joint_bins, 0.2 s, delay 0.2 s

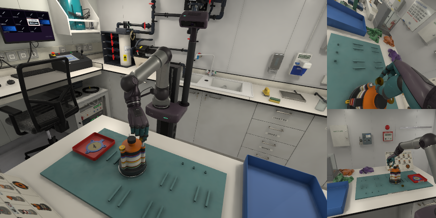R joints -23 29 -22 75 44 58 -64, 617 175 219, 0 0 -100, 61 79 0, 10, tips 15 30 124, 16 65 125, 7 45 63, -10 42 56, -22 42 51. Torso joints 695. Base. Camera 1087 473 661, -81 -35 -47, -43 90 6

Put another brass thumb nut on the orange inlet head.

129 128 130 134 130 123 124 0 128 128 128 128 128 128 128 128 128 128 128 128 128 128 128 128 128 128 128
